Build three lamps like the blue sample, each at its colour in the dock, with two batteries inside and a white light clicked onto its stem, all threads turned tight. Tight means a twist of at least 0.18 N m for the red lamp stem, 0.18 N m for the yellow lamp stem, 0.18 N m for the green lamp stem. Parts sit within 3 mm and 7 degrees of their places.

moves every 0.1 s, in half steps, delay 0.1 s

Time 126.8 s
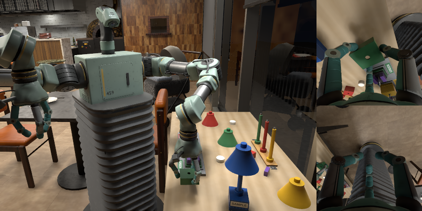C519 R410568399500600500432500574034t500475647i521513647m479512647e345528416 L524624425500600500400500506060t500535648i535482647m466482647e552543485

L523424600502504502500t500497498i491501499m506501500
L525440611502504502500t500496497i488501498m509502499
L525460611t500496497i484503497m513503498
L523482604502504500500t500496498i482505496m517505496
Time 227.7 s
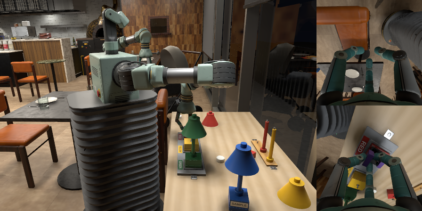C519 R533623521495600503600505492018t500484648i515509647m486509647e557542456 L476568651500600500541500409029t500523646i520489646m481489646e411528669

R517510497519500526500
R509510498
R505508497
R503504494
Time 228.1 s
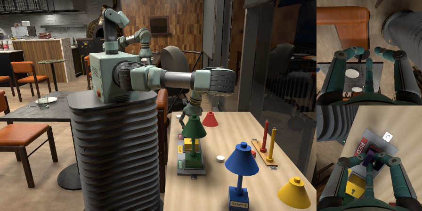C519 R535625520479597514597522493018t500484648i515509647m486509647e554546446 L476568651500600500541500409029t500523646i520489646m481489646e411528669

R505500493
R504498491500500498500
R502498492500500490500
R497498495499502482500
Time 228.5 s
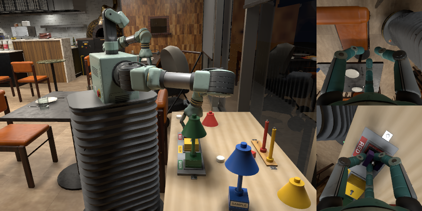C519 R536626520479597514597522493018t500484648i515509647m486509647e553547444 L476568651500600500541500409029t500523646i520489646m481489646e411528669

R493500497498502477500
R492500498497504475500
R492502500490502476500
R491504502486502479500
